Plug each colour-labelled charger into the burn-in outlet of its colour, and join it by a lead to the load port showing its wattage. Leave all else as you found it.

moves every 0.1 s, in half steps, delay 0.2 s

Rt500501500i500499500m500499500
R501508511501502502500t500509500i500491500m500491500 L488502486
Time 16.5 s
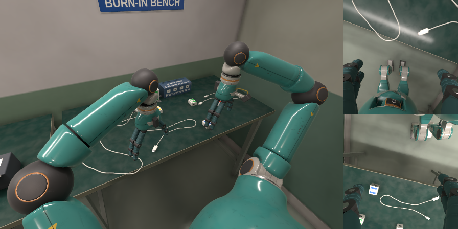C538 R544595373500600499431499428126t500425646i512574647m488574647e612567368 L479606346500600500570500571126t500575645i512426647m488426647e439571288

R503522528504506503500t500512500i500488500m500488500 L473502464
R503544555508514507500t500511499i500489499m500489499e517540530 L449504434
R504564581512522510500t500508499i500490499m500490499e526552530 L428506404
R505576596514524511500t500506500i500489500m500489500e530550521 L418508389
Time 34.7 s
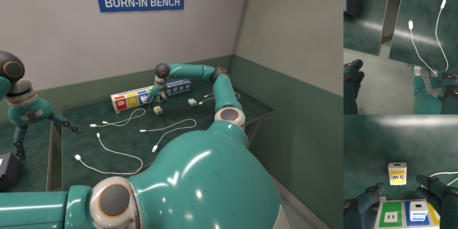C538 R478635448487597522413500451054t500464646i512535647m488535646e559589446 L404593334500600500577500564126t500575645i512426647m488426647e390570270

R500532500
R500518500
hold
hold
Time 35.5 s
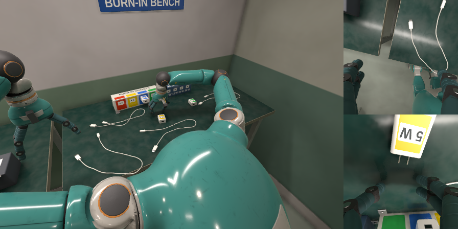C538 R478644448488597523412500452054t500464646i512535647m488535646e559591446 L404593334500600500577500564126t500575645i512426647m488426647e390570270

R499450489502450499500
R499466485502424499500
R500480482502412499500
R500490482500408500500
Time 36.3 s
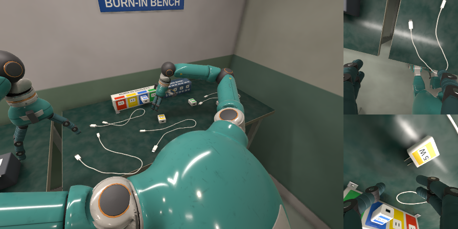C538 R478633442475597503487500401054t500464646i512535647m488535646e566589445 L404593334500600500577500564126t500575645i512426647m488426647e390570270

R496502482502408499500
R496502482500408500500
R496502482500408500500
R495500480503408501500
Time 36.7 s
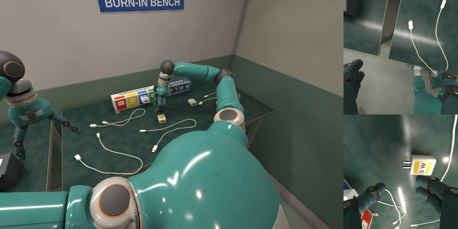C538 R477633438478597486552500415054t500464646i512535647m488535646e562592446 L404593334500600500577500564126t500575645i512426647m488426647e390570270

R496500479503408501500
R495500480503408501500e452504502
R495502480501408502500
R496502479500408500500
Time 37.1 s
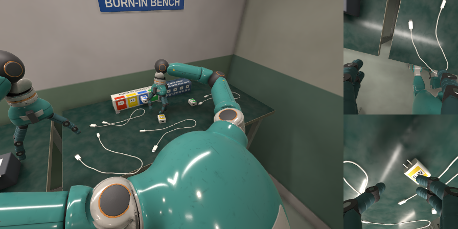C538 R476633433492597476594500467054t500464646i512535647m488535646e552594446 L404593334500600500577500564126t500575645i512426647m488426647e390570270

R496502478502408499500e449492496
R493500477503408501500e456464493
R495500476503408501500e460456491
R496502478501408502500e462458487 Le500500500
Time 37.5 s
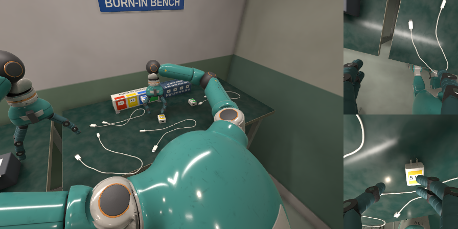C538 R476633428509597475594500534054t500464646i512535647m488535646e542592445 L404593334500600500577500564126t500575645i512426647m488426647e390570270

R497504477500408500500e467460487
R495500476500408500500e466460486
R496500475500408500500e471464486
R497500477501408502500e474476488
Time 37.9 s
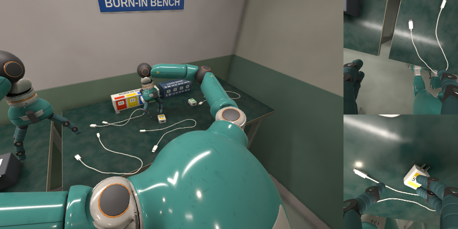C538 R475633424522597486552500586054t500464646i512535647m488535646e534583443 L404593334500600500577500564126t500575645i512426647m488426647e390570270

R497500477501408502500e480472487
R497502477501408502500e483474488
R499502476501408502500e487484491
R499500476501410502500
